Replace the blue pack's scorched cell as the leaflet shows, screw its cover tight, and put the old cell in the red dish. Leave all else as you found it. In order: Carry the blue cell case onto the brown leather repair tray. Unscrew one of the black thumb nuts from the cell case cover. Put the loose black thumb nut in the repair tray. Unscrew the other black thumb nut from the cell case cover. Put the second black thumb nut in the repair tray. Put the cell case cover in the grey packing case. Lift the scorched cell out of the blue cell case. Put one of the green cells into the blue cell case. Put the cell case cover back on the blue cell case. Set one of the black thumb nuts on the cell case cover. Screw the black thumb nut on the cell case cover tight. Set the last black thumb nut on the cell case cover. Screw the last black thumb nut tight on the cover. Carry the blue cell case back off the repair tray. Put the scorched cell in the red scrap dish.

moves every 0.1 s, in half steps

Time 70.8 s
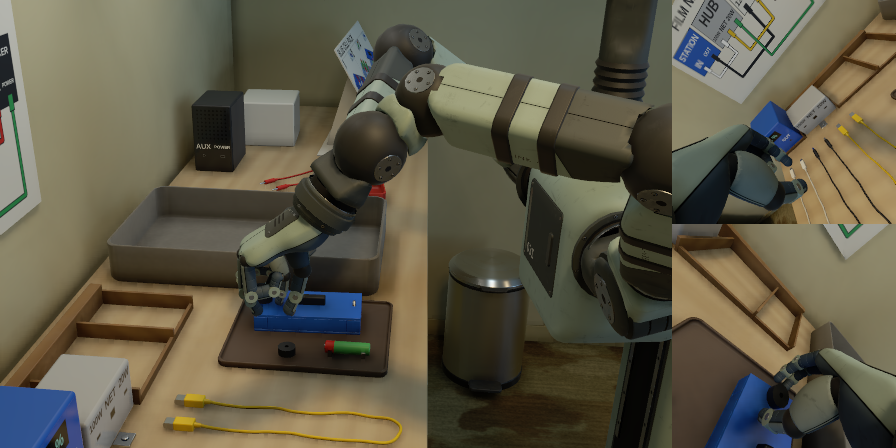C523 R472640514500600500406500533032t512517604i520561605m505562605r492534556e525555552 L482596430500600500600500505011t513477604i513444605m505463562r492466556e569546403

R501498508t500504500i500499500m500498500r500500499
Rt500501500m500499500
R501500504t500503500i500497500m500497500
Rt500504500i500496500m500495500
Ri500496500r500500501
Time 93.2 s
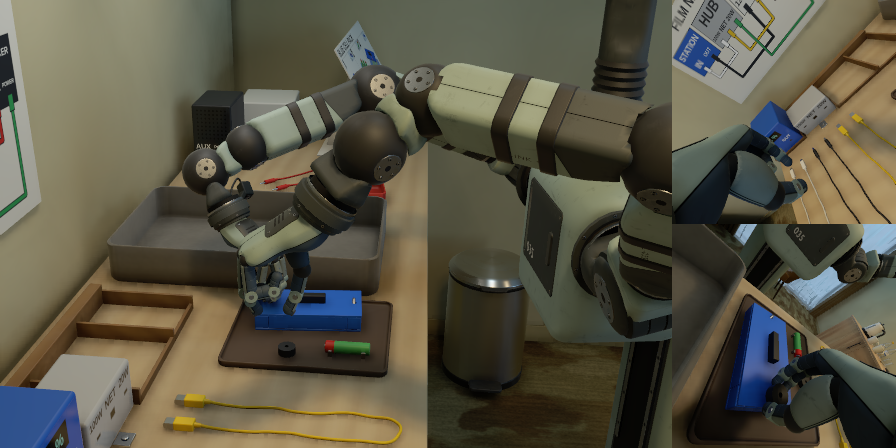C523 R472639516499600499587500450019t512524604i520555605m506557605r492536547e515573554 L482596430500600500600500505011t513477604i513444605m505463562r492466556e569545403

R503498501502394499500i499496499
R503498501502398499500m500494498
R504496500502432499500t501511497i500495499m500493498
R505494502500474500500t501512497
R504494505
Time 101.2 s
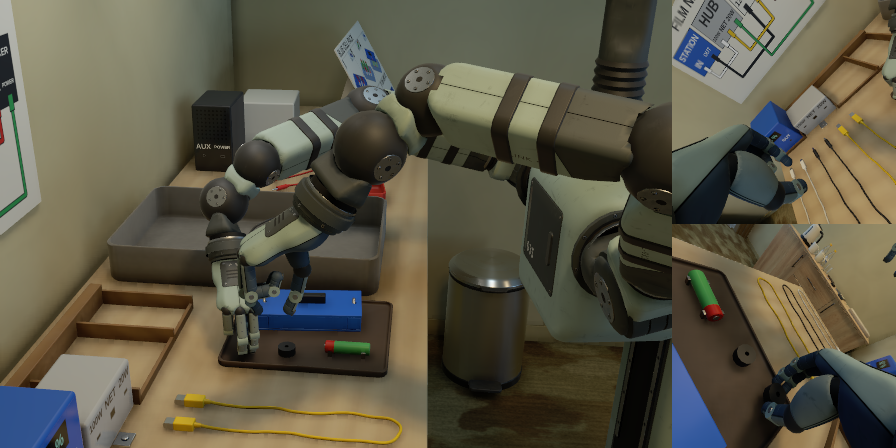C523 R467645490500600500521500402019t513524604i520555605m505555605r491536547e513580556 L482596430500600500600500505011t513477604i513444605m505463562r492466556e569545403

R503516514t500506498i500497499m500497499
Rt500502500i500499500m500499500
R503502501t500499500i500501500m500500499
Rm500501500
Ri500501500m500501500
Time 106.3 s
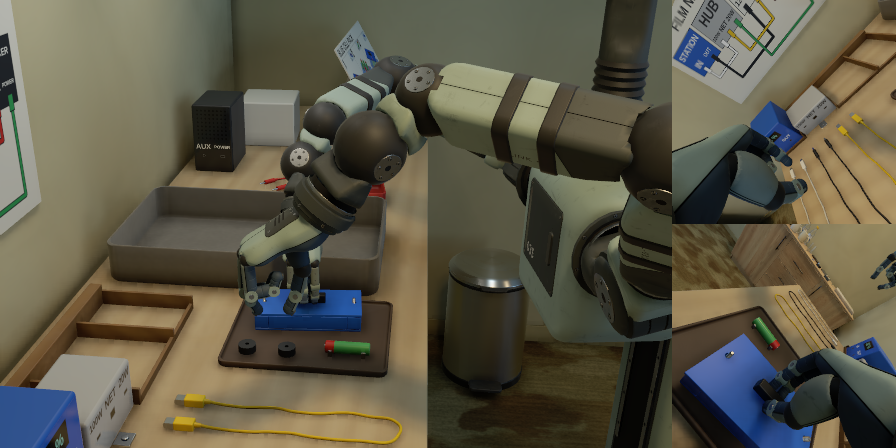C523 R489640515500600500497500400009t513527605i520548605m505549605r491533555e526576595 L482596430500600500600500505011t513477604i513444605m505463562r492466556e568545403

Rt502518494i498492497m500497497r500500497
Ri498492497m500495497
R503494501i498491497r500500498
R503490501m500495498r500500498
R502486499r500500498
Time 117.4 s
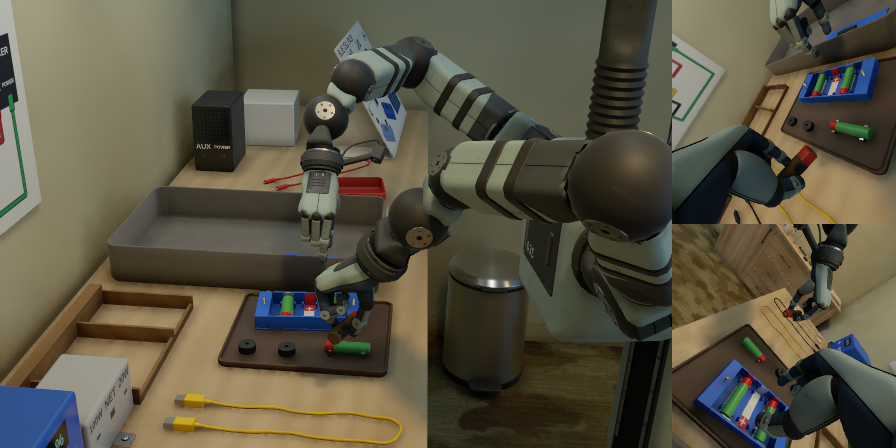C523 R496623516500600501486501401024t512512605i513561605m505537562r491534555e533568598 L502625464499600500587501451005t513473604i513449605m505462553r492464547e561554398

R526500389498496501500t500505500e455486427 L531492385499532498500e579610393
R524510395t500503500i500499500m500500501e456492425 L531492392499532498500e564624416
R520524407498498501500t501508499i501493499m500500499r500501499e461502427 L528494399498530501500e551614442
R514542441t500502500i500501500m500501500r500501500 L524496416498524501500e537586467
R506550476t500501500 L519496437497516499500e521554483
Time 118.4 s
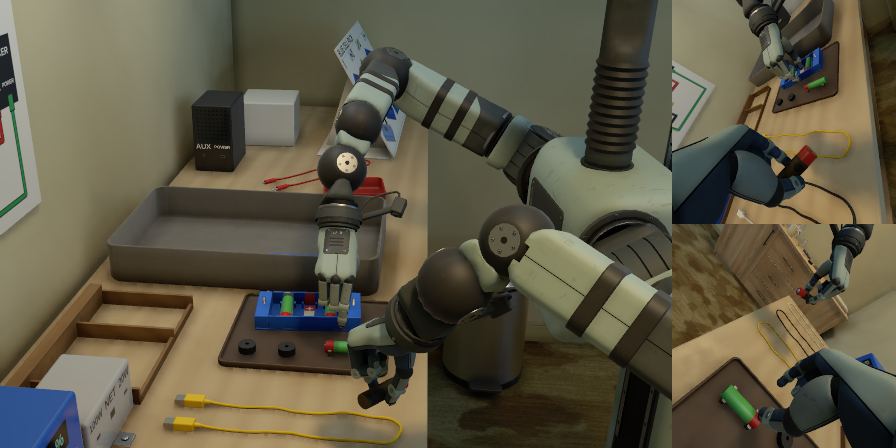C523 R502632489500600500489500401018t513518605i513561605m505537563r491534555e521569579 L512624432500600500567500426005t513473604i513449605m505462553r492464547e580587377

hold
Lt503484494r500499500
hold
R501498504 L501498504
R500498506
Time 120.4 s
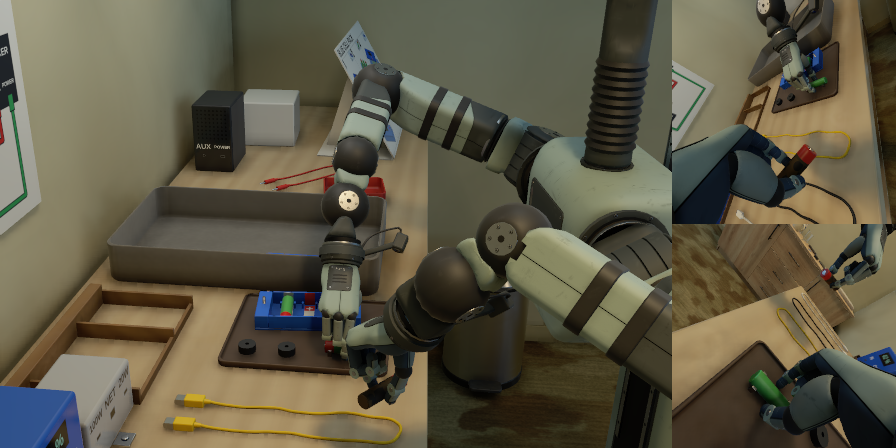C523 R503647490500600500489500401013t513522604i513558605m505536562r491533555e518576579 L512624432500600500567500426005t513473604i513449605m505462553r492463547e580586377

Rt500504500i500496500
Rt500504500i500496500
Rt500504500i500496500
Rt500501499i500498499m500500499
Rt500507498i501493498m500500498r500501499
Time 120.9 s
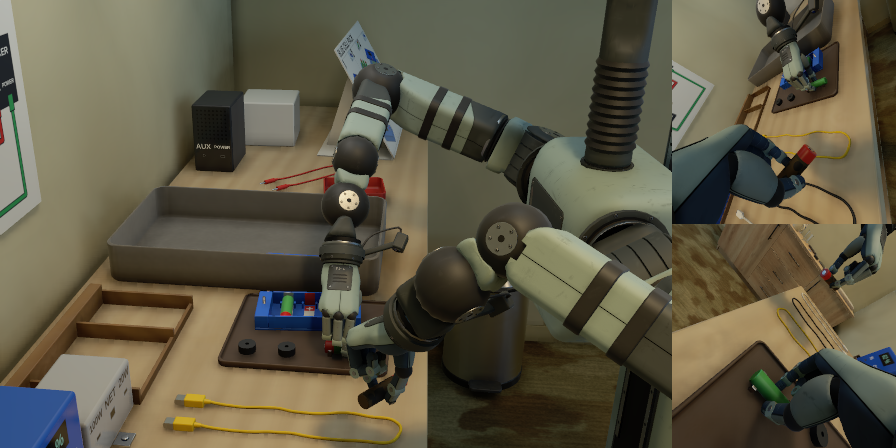C523 R503647490500600500489500401008t513525604i513553605m505536562r491533555e518576579 L512624432500600500567500426005t513473604i513449605m505462553r492463547e580586377

Rt501513496i502488496m500500497r500500497
Rt501516495i502486495
R501496502t501516495i502486495m500500497r500500498
R501490502r500500498
R503482501m500500497r500500498 Lt500484495
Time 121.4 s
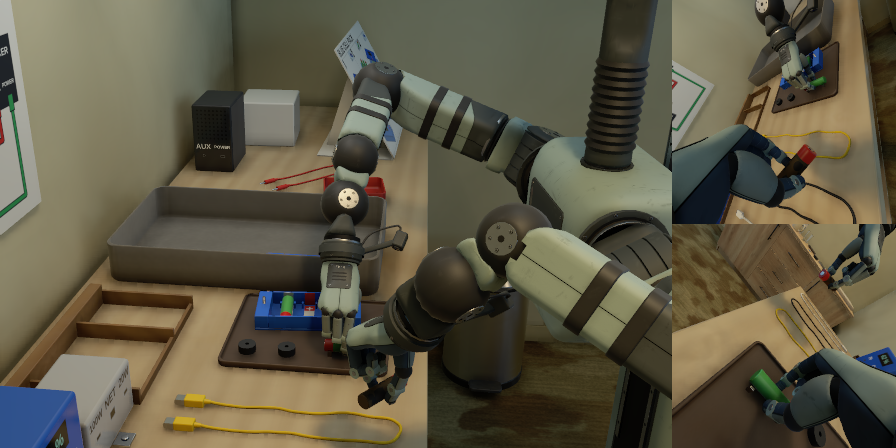C523 R503646490500600500489500401005t513526604i514552605m505537558r491534552e518576579 L512624432500600500567500426005t513473604i513449605m505462553r492463547e580586377

R503474501r500500498
R501474502e503494503
Rm500500497r500501498
R503496503
hold
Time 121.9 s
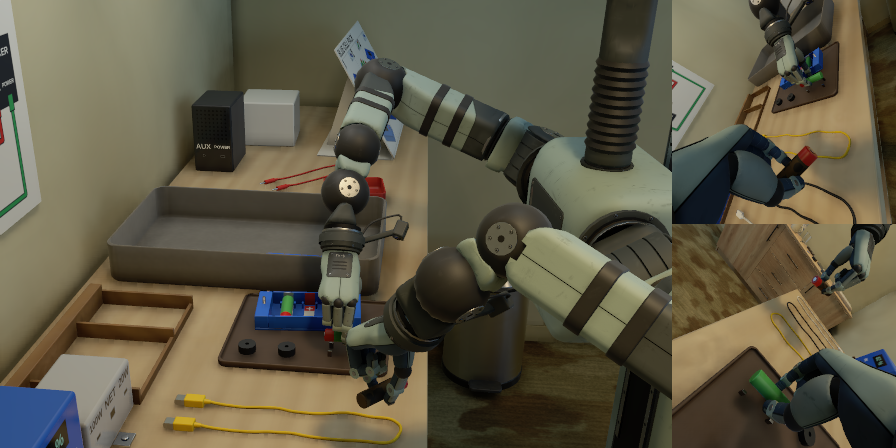C523 R503642490500600500489500401005t513526604i514552605m505537555r491534549e519574580 L512624432500600500567500426005t512473604i513448605m505462553r492463547e580586377

Rm500501498r500501498
R501486502500502500500
R500460504500506500500
R496446512500520500500
R488454526500540500500
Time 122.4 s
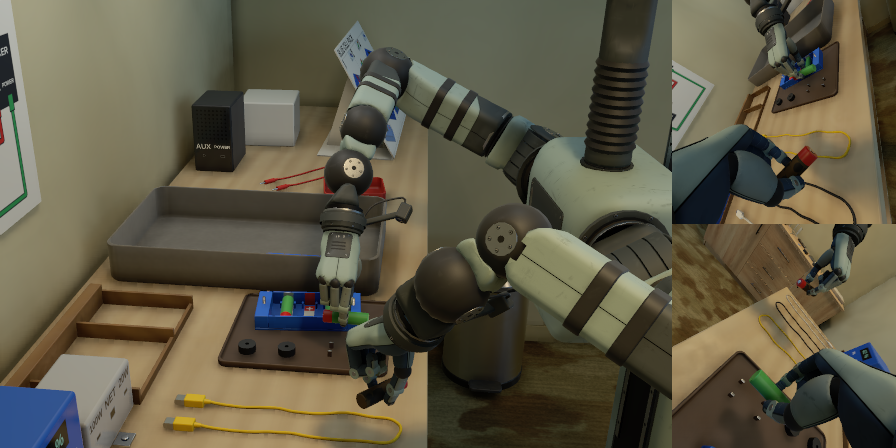C523 R502634492500600500477500403006t513526604i514552605m505538553r491535547e521570581 L512624432500600500567500426005t512473604i513448605m505462553r492463547e580586377

R480470538500560500500
R476486543500576500500e517480511
R474498549502586499500e510480498
R471504552502588499500t503516494r500501499
R471504552501588502500
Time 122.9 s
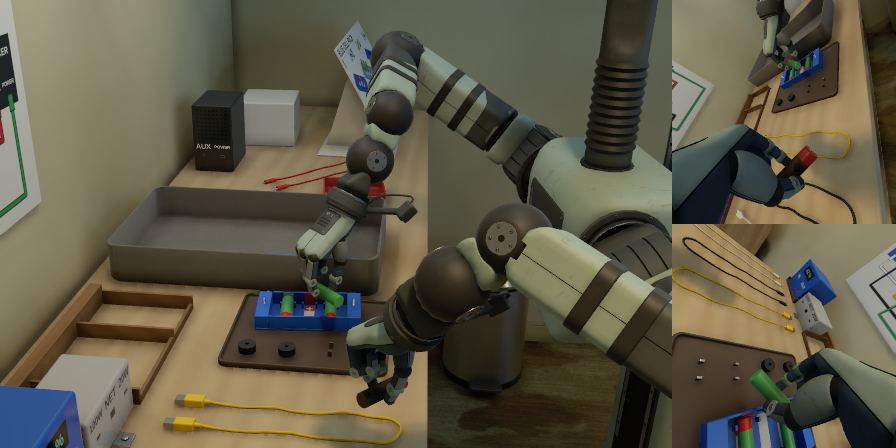C523 R494632505501600500417501445005t513527604i514552605m505538553r491536547e526563583 L512624432500600500567500426005t512473604i513448605m505462553r492463547e580586377

R474504549501586502500 Lt503484494
R475504546500580500500
R479504540500568500500e513458439
R485502529503548501500e519456448
R495498515501524502500e512476470
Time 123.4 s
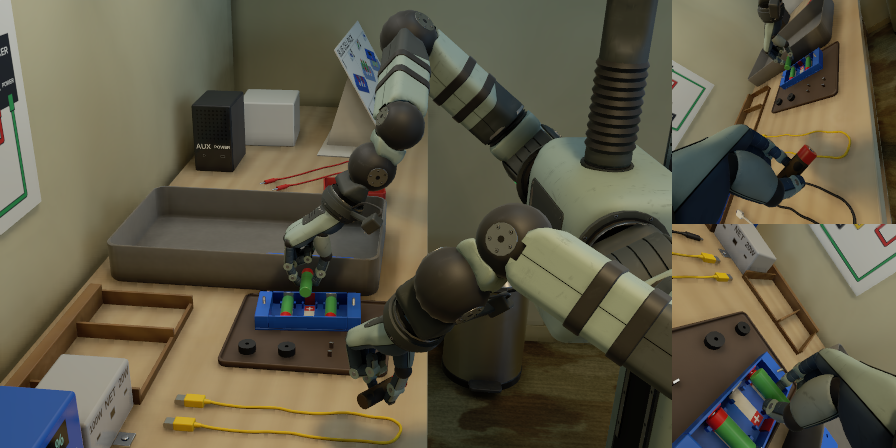C523 R488633514500600500400500502005t514527604i514552605m505538553r491536547e529553569 L512624432500600500567500426005t513473604i513448605m505462553r492463547e580586377

R501498504500506500500
hold
Rt501515495
hold
hold
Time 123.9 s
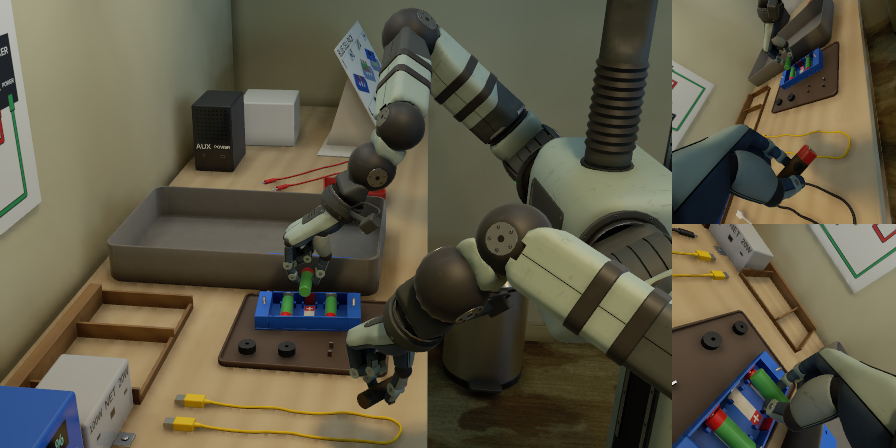C523 R488633514500600500400500503005t514527604i514552605m505538553r491536547e529552568 L512624432500600500567500426005t513473604i513448605m505462553r492463547e580586377

R503500501
R503500501
hold
hold
R504512500517500500500
R504524500532498500500e503484413
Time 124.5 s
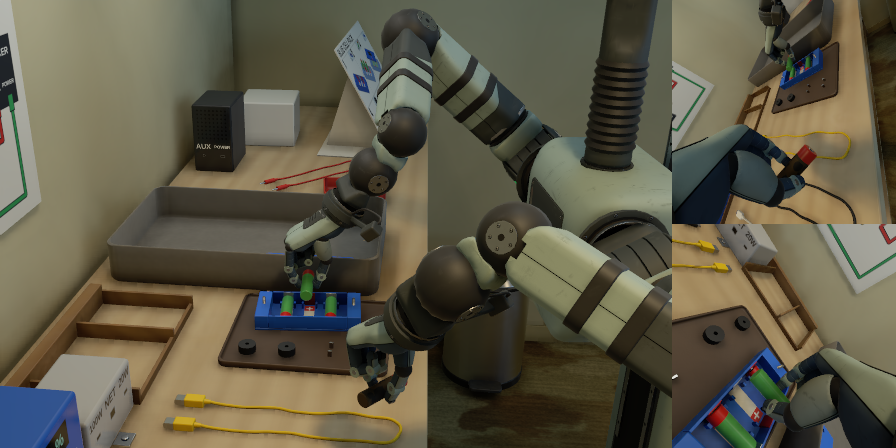C523 R489635515500600509400500502005t513527604i514552605m505538553r491536547e529551564 L512624432500600500567500426005t513473604i513448605m505462553r492463547e580586377

R504526499532498499500e506488414
R503522501523500500500e505496434
R502520506513500501500e504500455
R502516506504500500500e503500473
R503512501
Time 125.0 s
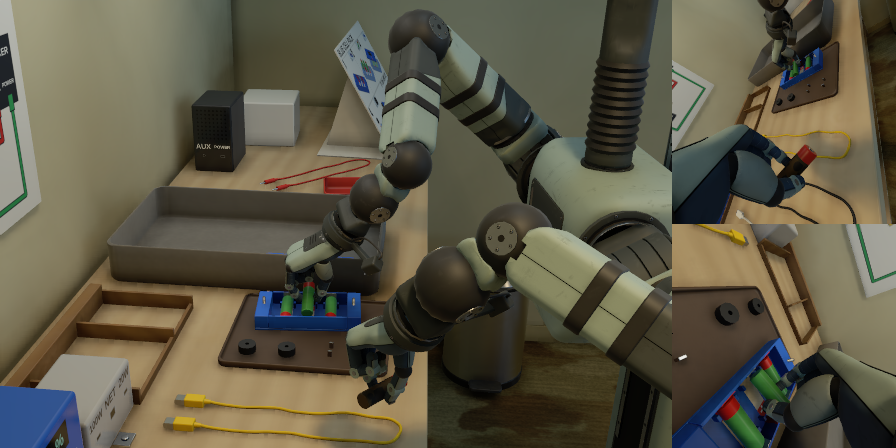C523 R489641515501597524400500502005t513527604i514552605m505538553r491536547e531549548 L512624432500600500567500426005t513473604i513448605m505462553r492463547e580586377

R502508499500500500500
R502504495
R501500491
R502500493496500501500
R501502497492500501500
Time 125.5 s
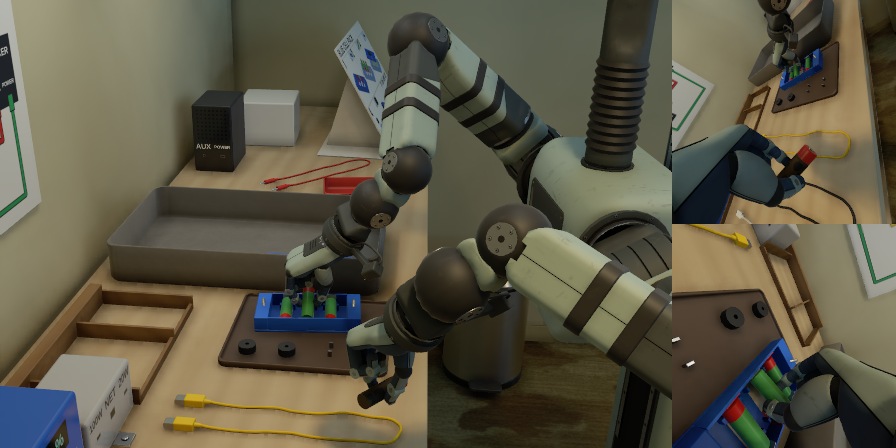C523 R489642513500597522400500502005t513527604i514552605m505538553r491536547e530550547 L512624432500600500567500426005t513473604i513448605m505462553r492463547e580586377

R503502501487500501500
R501504504485500499500
R502504506483500500500
R501504504483500500500
R501506504484500502500
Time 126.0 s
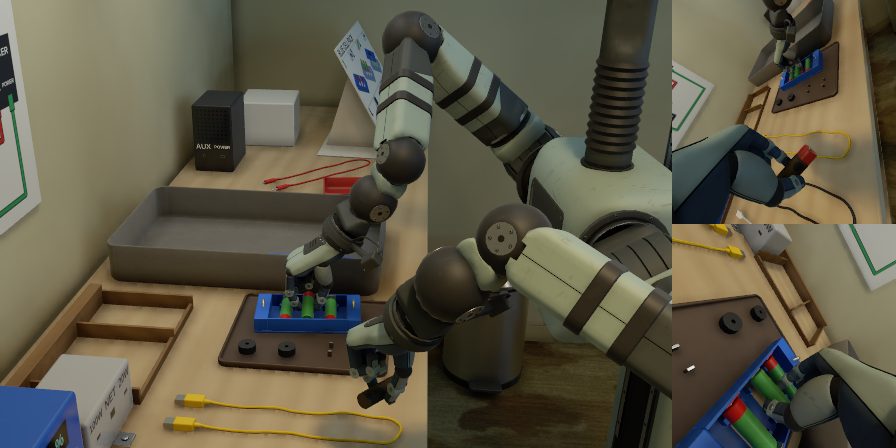C523 R489644513500600508400500502005t513527604i514552605m505538553r491536547e529551555 L512624432500600500567500426005t513473604i513448605m505462553r492463547e580586377

R502510506484500502500
R502512506487500501500
R501510504494500500500t502511497i501489497
R503506501t500504499i500496499
Rt500500499i500501500
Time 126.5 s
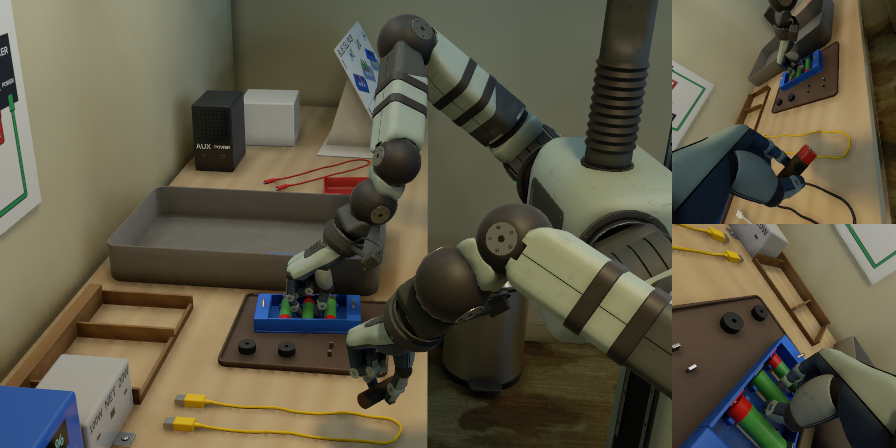C523 R489646513500600500400500502006t513526604i513552605m505538553r491536547e527553560 L512624432500600500567500426005t513473604i513448605m505462553r492463547e580586377

Rt500500499
Rt500499500i500501500
Ri500501500
Rt500497500i500503500
hold
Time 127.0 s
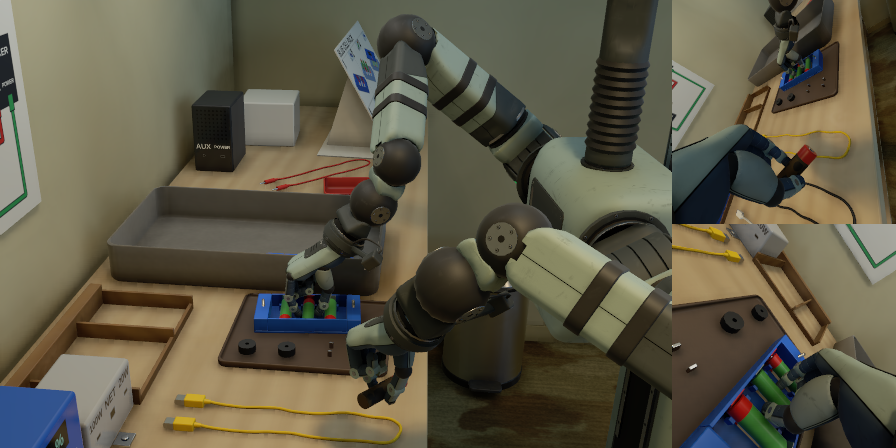C523 R489646513500600500400500502010t513523604i513555605m505538553r491536547e527553560 L512624432500600500567500426005t513473604i513448605m505462553r492463547e580586377

Ri500501500
Rm500500501r500500501
R501498502
R501494502 Lt501484494
R501486502
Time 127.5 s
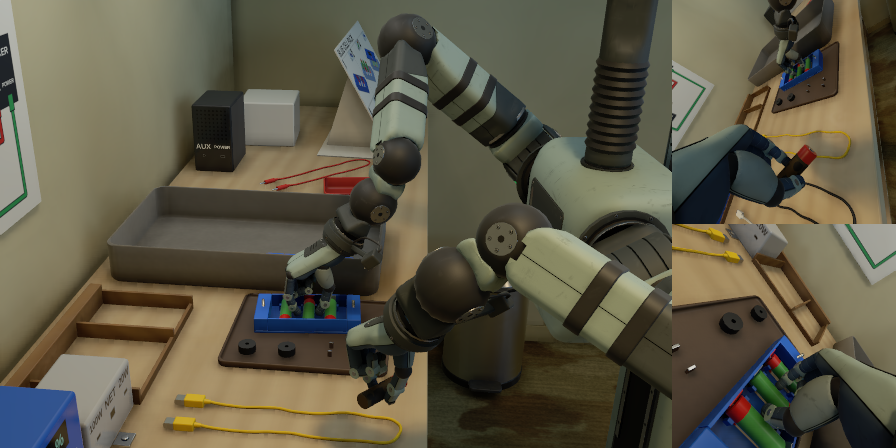C523 R489645513500600500400500502012t513522604i513555605m505538554r491536547e527553560 L512624432500600500567500426005t513473604i513448605m505462553r492463547e580586377

R503478501i500501500m500499503r500499503
R503470501t500499501i500502500m500499505r500499504
R501464504m500499506r500499504
R501460504t500499501m500500503r500499504
R503460501497500499500i499501500m500500502r500499504
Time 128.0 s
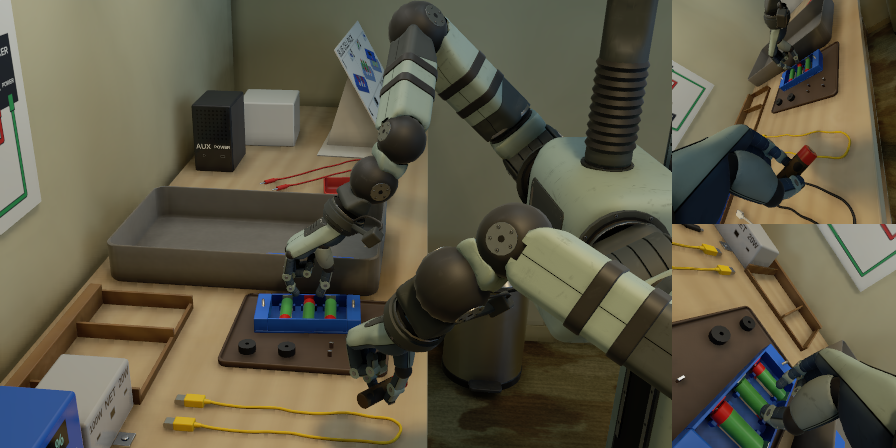C523 R489636514500600500400500502013t512521605i513558605m505536559r491535553e531548563 L512624432500600500567500426005t513473604i513448605m505462553r492463547e580586377

R503464501m500500502
R503478501500500500500
Rm500500502
hold
R501500502
hold
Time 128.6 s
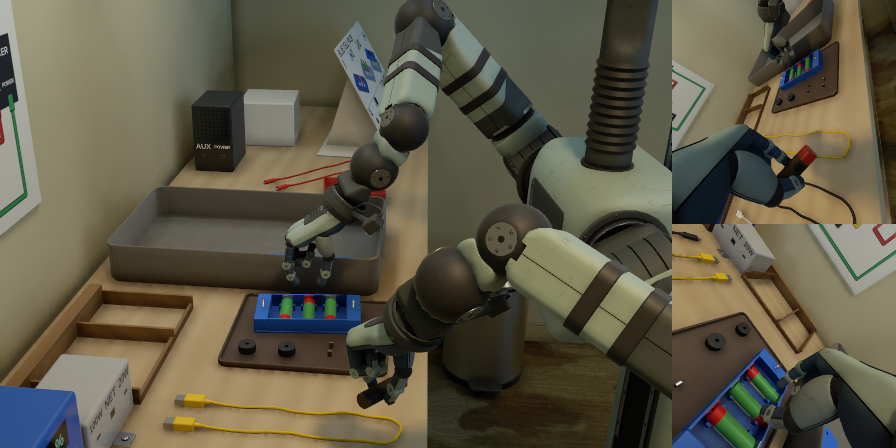C523 R489633514500600500400500502014t512521605i512558605m505536562r491534555e534546564 L512624432500600500567500426005t513473604i513448605m505462553r492463547e580586377

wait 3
R501498504
hold
R501500502
hold
Rt500499500i500502501m500500501
Rt500492501i500509502m499501510
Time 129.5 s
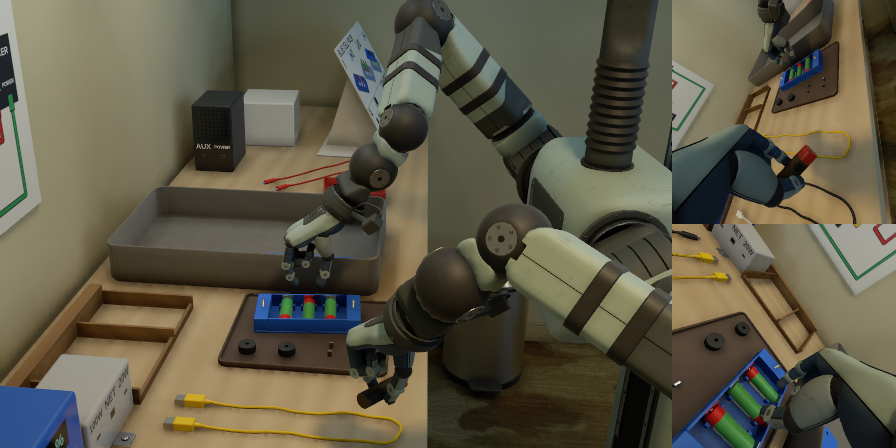C523 R489633514500600500400500502014t512521605i512559605m506536562r491534555e534546564 L512624432500600500567500426005t513473604i513448605m505462553r492463547e580586377

Rt500482501i502519502m498510528
Rt500474499i505525499m498533539
Rt500476497i505520497m499550532
Ri506512497m501541515
Rm502525502
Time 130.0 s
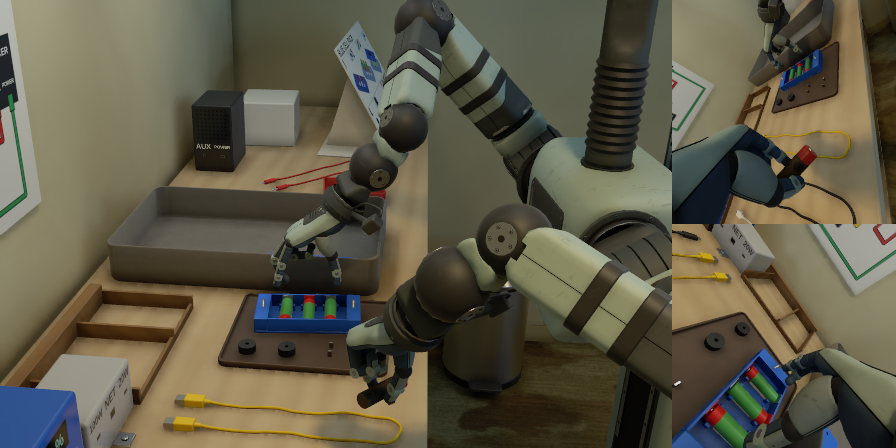C523 R489633514500600500400500502078t512493604i518587605m504579606r491534555e534546564 L512624432500600500567500426005t513473604i513448605m505462553r492463547e580586377

Rm502510500
hold
Ri500501500
hold
R501490504500498500500t500509502i500493501m500497500
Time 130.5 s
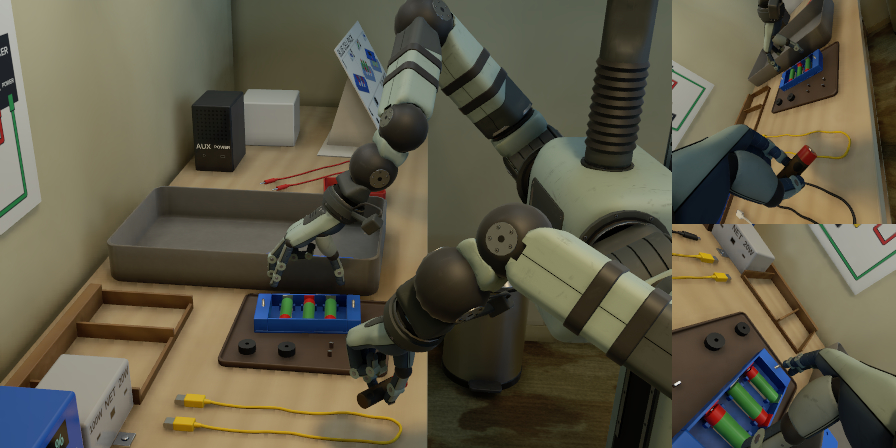C523 R489633514500600500400500502081t512490603i520589604m506589605r491534555e534546564 L512624432500600500567500426005t513473604i513448605m505462553r492463547e580586377

R502468506500496500500t500512502i500489501m500494500
R503456518500486500500t500515502i500488501m500491500
R500460540498464501500t500513500i500490500m500490500e524510596
R499474565497442499500t500510500i500490500m500489500e527536637
R499488582499426498500t500509500i500489500m500489500e538560655
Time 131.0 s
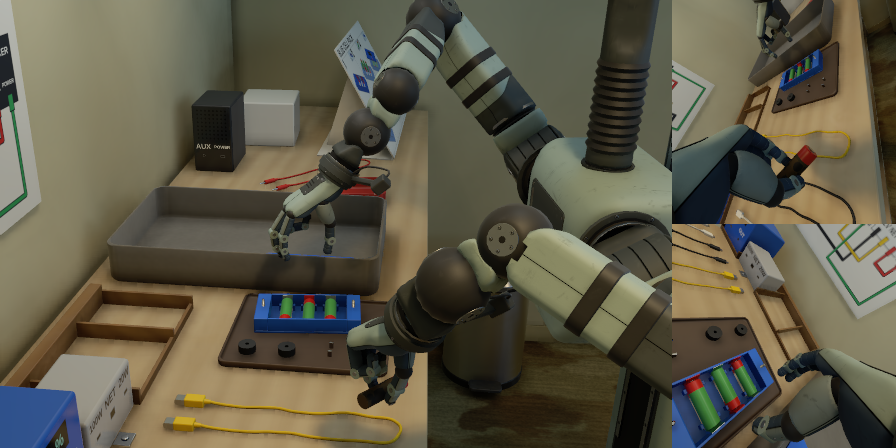C523 R488624524501600500405501469052t512509605i520571605m505575605r491534555e540548584 L512624432500600500567500426005t513473604i513448605m505462553r492463547e580586377

R500496590500416500500t500509500i500489500m500488500
R499498592498412501500t500506500i500490500m500488500
R497498593499410503500t500503500i500495500m500489500
R498500591499412503500t500503500i500497500m500495500
R498508584498420501500t500500499m500499500
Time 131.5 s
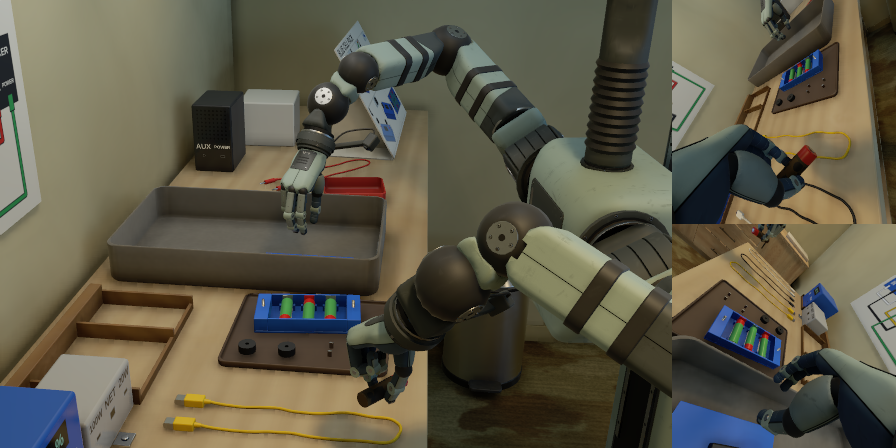C523 R487624549500600499458499409032t512516605i520561606m505561606r491534555e551566612 L512624432500600500567500426005t513473604i513448605m505462553r492463547e580586377

R499524571500432500500t501506499i500496499m500498499
R500542551501448502500t500502500i500499500m500499500
R500552528501472502500t500504499i500498499m500497499
R502548510502490499500t500499500i500502500m500500501
R503526503t500499500i500501500m500500501
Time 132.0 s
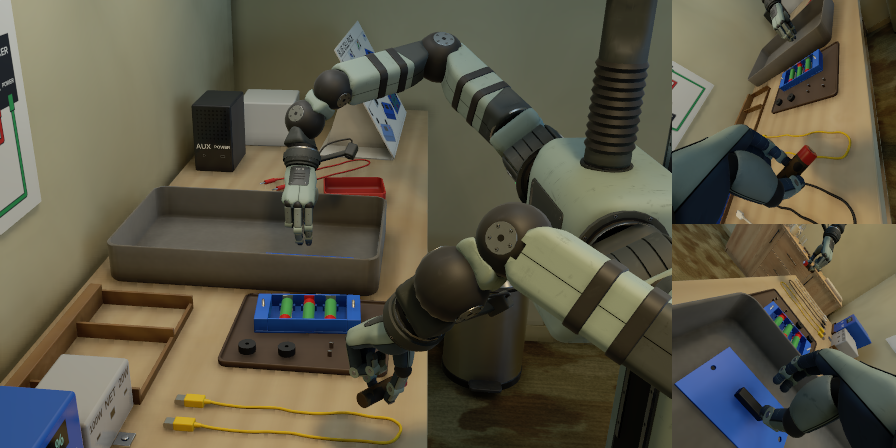C523 R486636559501600500489500401027t513520604i520559605m505559605r491534555e548569612 L512624432500600500567500426005t513473604i513448605m505462553r492463547e580586377

Rm500501500
hold
hold
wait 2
R501498497
hold
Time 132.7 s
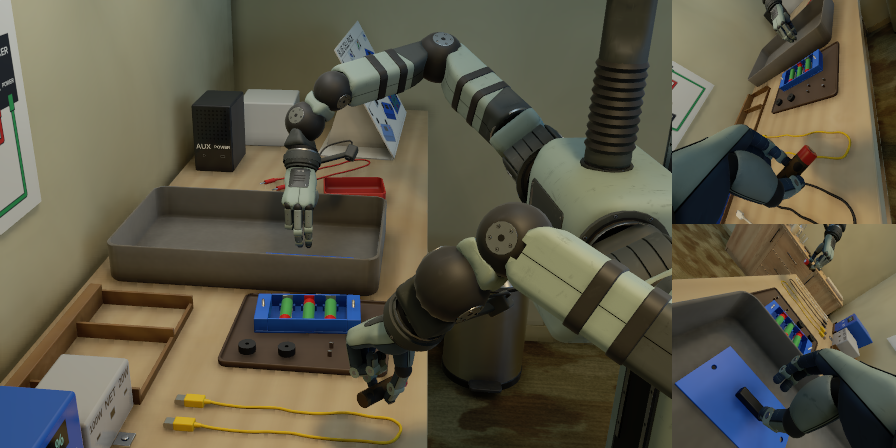C523 R486636559500600500488500401029t513519604i520560605m505560605r491534555e548569612 L512624432500600500567500426005t513473604i513448605m505462553r492463547e580586377

hold
hold
R503512501
R503524503
R503528503
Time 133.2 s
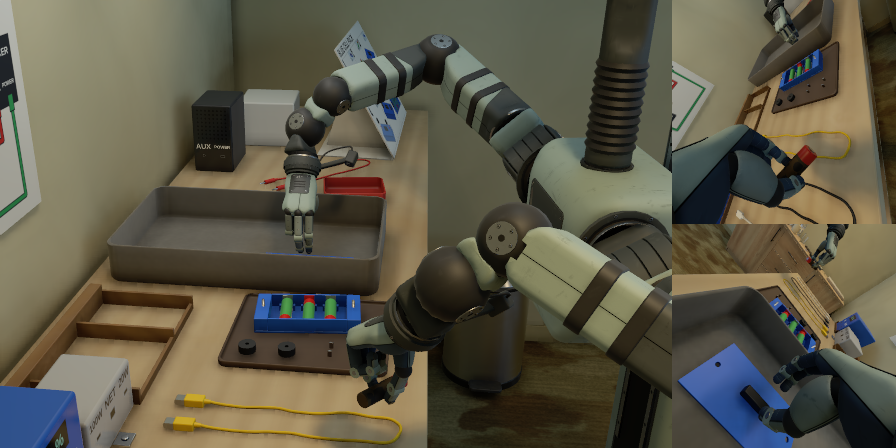C523 R487639559500600500489500401029t513519604i520560605m505560605r491534555e547570612 L512624432500600500567500426005t513473604i513448605m505462553r492463547e580586377

R501528502499502503500
R503526501
R503522501
R502518499
R502514499t500501500i500499500m500499500
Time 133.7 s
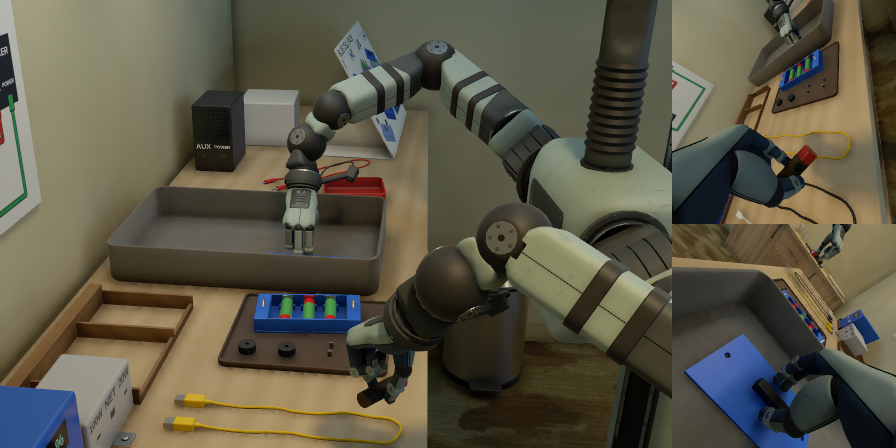C523 R486646559499600500488500401029t513519604i520560605m505560605r491534555e546573613 L512624432500600500567500426005t513473604i513448605m505462553r492463547e580586377

R503508501t500505500i500496500m500495500
Ri500496500e496508501
Ri500496500m500495500
Rt500504500i500496500m500495500
Ri500496500m500495500
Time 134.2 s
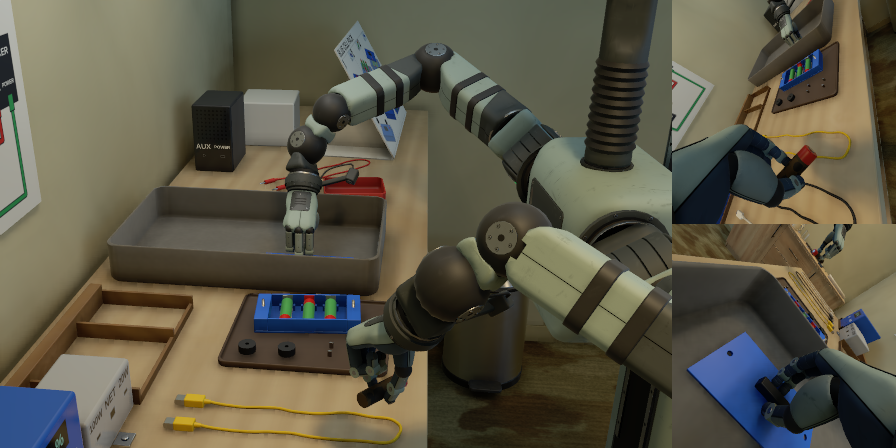C523 R486646559499600500488500401017t513524604i520554605m505553605r491534555e546574613 L512624432500600500567500426005t513473604i513448605m505462553r492463547e580586377

Rt500503500i500496500m500495500
Rt500503500i500495500m500495500
Rt500504500i500495500m500495500
Rt500504500i500495500m500499500
Rt500499500m500501500
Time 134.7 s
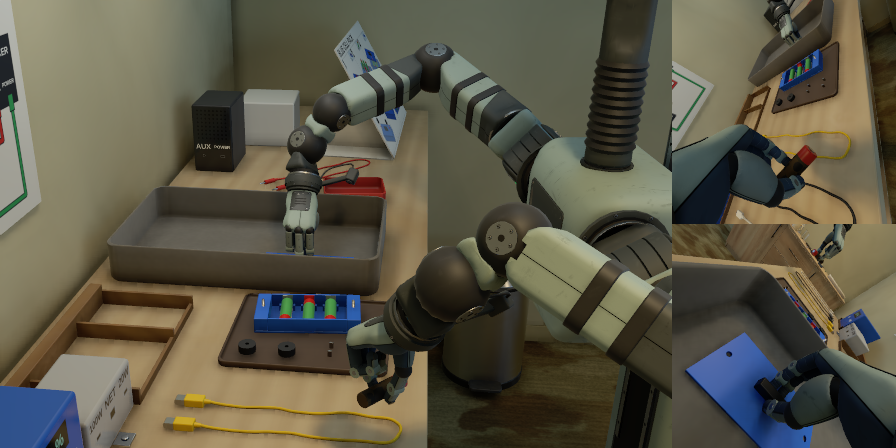C523 R486646559499600500488500401009t513527605i520548606m506549606r491534555e546574613 L512624432500600500567500426005t513473604i513448605m505462553r492463547e580586377

Rt500505498i499498499m500497498
Rt501511496i499496498m499493497r500500498
Rt501516495i498494498m499492497
Ri499494497r500500498
R502494499r500500498
R502490499t502513496r500500498
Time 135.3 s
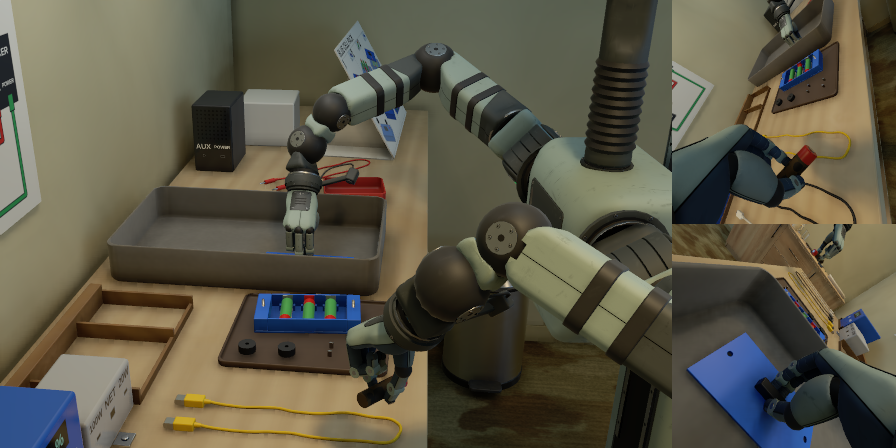C523 R486646559499600500488500401007t513528604i520548605m505548605r491534553e546574613 L512624432500600500567500426005t513473604i513448605m505462553r492463547e580586377

R502486499i499494498r500500498
R503482501
R501476502t501513496r500500498
R502472499
R502468499
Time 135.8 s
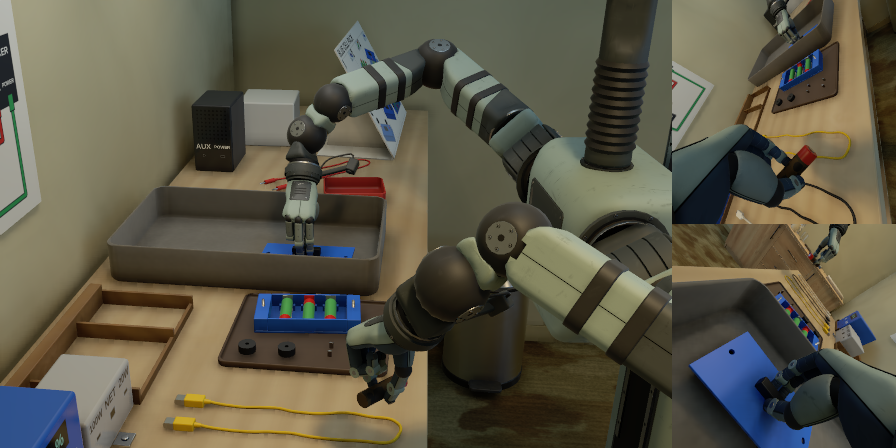C523 R486641559499600500488500401007t513528604i520548605m505548605r491534550e547572613 L512624432500600500567500426005t513473604i513448605m505462553r492463547e580586377

R502470499r500501498
R503482501
R503492501
hold
Rr500501499
R502494499
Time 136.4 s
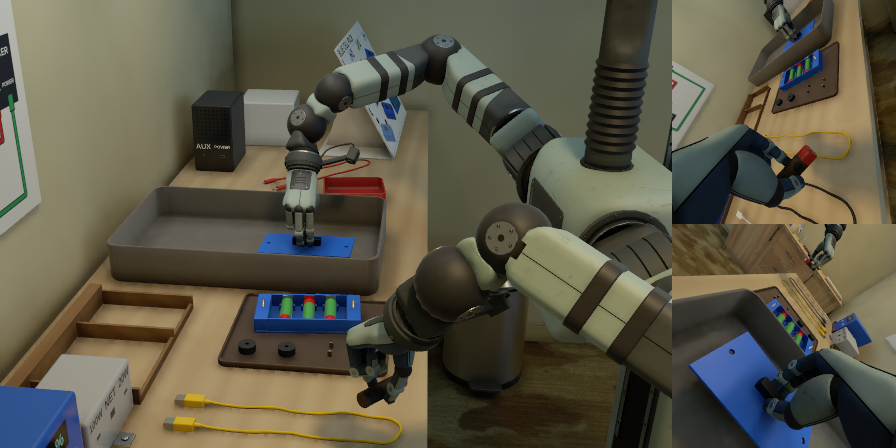C523 R487637559499600500488500401007t513528604i520548605m505548605r491535548e548570613 L512624432500600500567500426005t513473604i513448605m505462553r492463547e580586377

R501466497
R502436489500498500500
R503430452500494500500
R505444412500492500500
R504470387502490499500
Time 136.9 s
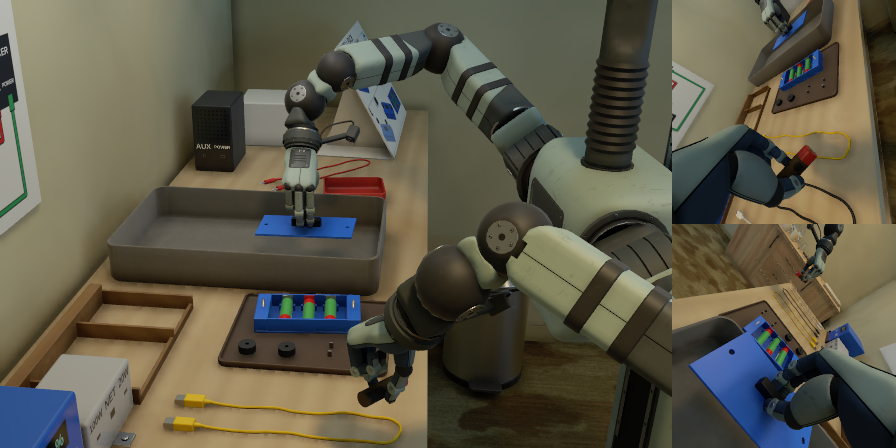C523 R487623549499600500491500400007t513528604i520548605m505548605r491536547e547563608 L512624432500600500567500426005t513473604i513448605m505462553r492463547e580586377

R504490376502488499500e445488446
R506500376500488500500
R505504385498488501500t500513496
R506516410498492501500
R505528440500494500500
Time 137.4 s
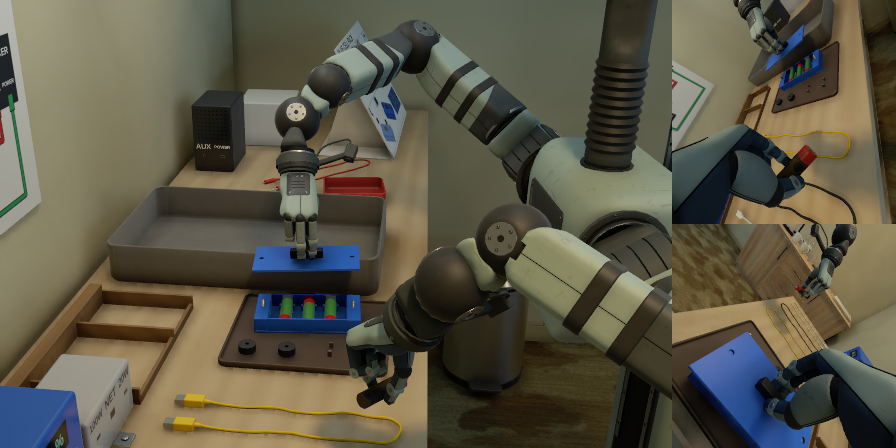C523 R488624517500600501502501400007t513528604i520548605m505548605r491536547e533560592 L512624432500600500567500426005t513473604i513448605m505462553r492463547e580586377

R503520473
R502506495498500501500
hold
hold
hold
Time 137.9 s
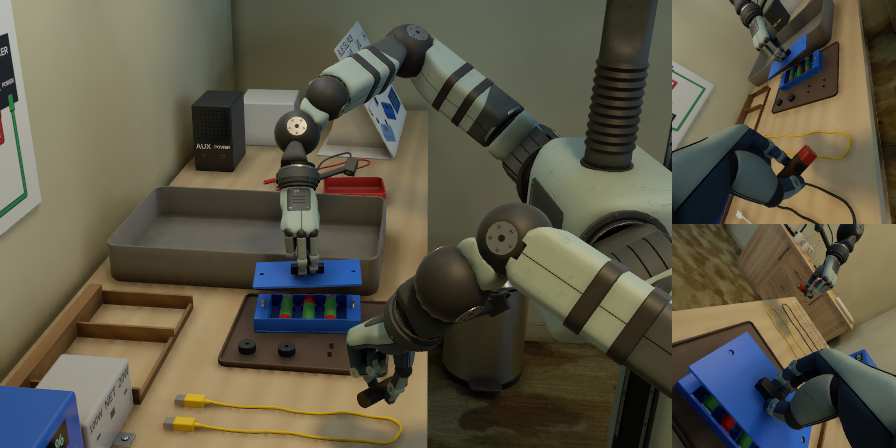C523 R489627513500600500503500400007t513528604i520548605m505548605r491536547e531561590 L512624432500600500567500426005t513473604i513448605m505462553r492463547e580586377

Lt503484494i502514495
hold
R501500504
hold
hold
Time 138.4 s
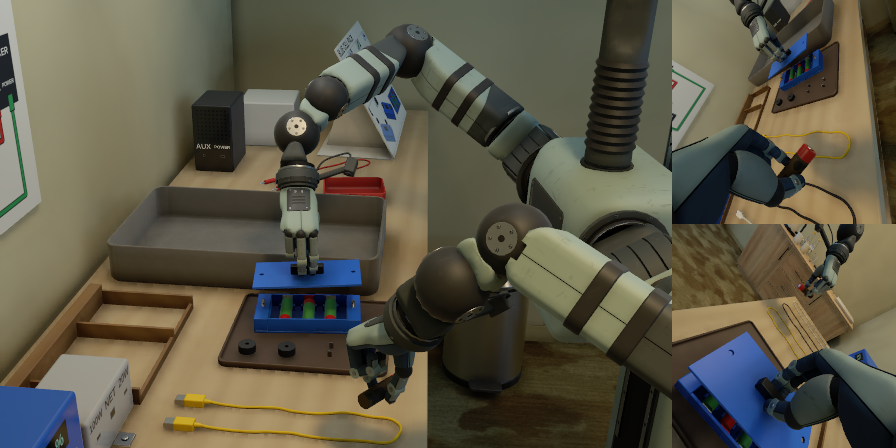C523 R488627514500600500503500400007t513528604i520548605m505548605r491536547e531561590 L512624432500600500567500426005t514473604i513448605m505462553r492463547e580586377

hold
R503508501
R504520499500502500500
R504526499
R503524501
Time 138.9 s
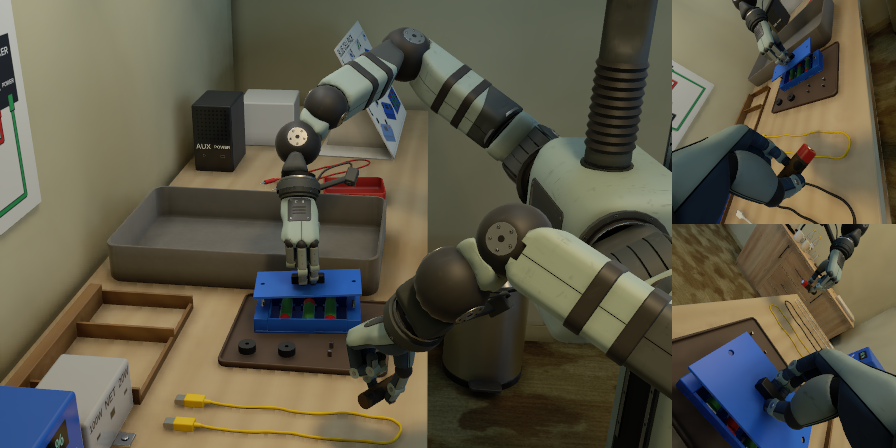C523 R489632513500600500502500400007t513528604i520548605m505548605r491536547e530563590 L512624432500600500567500426005t514472604i513448605m505462553r492463547e580586377

R501522502499502503500
R501518502 Lt501485494
R503512501500500500500
R503506501
R503502501
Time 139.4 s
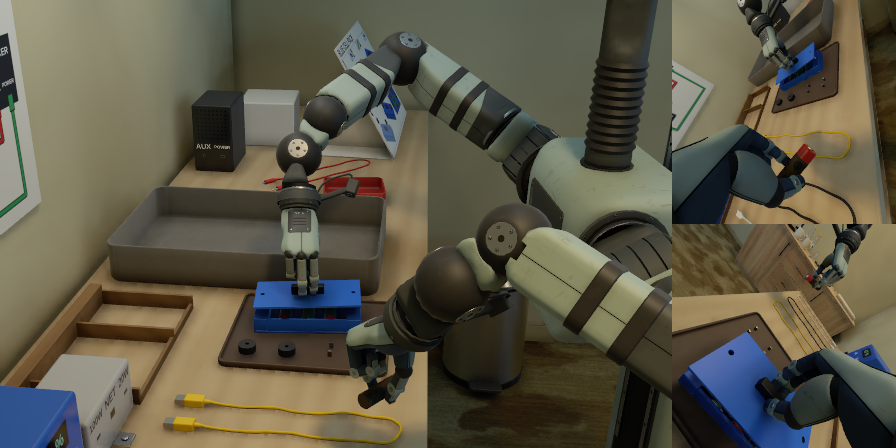C523 R489636513500600500502500400007t513528604i520548605m505548605r491536547e529565590 L512624432500600500567500426005t514473604i513448605m505462553r492463547e580586377

hold
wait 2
R501502502500502500500
R501506502
R503506501
R503504501 Lt500485495
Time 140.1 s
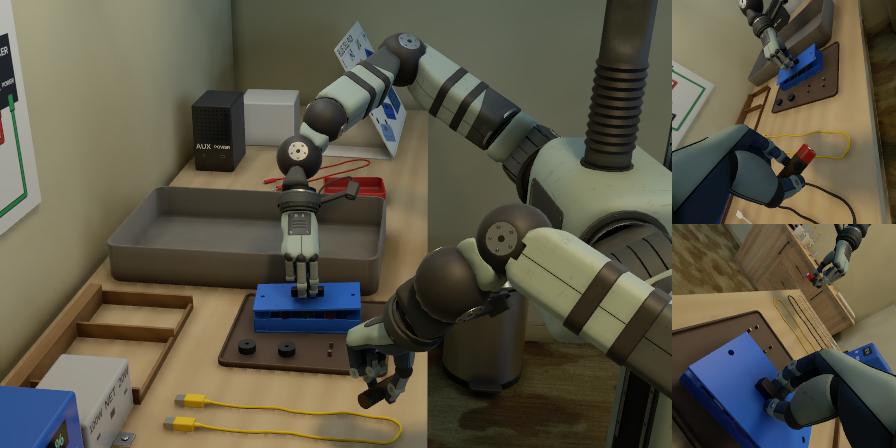C523 R489637513500600500501500400007t513528604i520548605m505548605r491536547e528565590 L512624432500600500567500426005t514473604i513448605m505462553r492463547e580586377

R503504501
R503504501
R501506502
R501508502
R501508502
